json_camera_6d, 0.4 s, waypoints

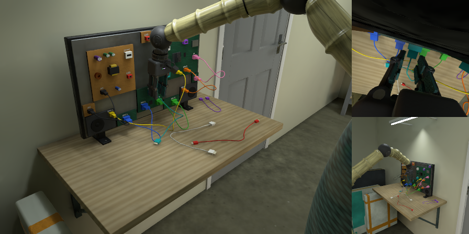R -78 -105 1141, -10 83 54, 74 -30 60, 34. Camera 589, 1 -89 -45
{"arm": {"position": [-0.078, -0.105, 1.141], "rotation": [-0.669, -0.461, 0.583, 0.736, -0.304, 0.604], "gripper": 0.034}}

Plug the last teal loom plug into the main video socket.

{"arm": {"position": [-0.075, -0.108, 1.136], "rotation": [-0.669, -0.460, 0.583, 0.737, -0.306, 0.603], "gripper": 0.033}}
